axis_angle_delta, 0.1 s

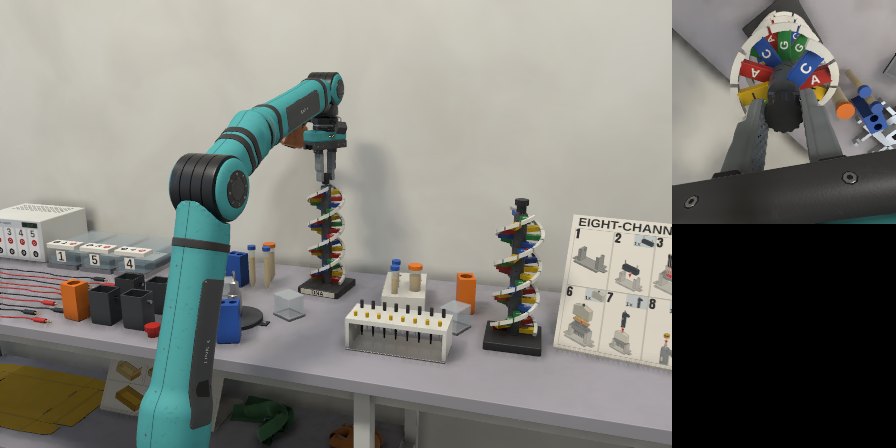R 761 165 316, 0 0 -100, -98 20 0, 27. Base. Camera -493 -777 590, 78 57 -25, 58 -81 -1

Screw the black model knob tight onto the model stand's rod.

position: -0.1 0.0 0.0; rotation: -0.01 -0.01 -1.00 22.9; gripper: 2.2
base: 0.0 0.0 0.0
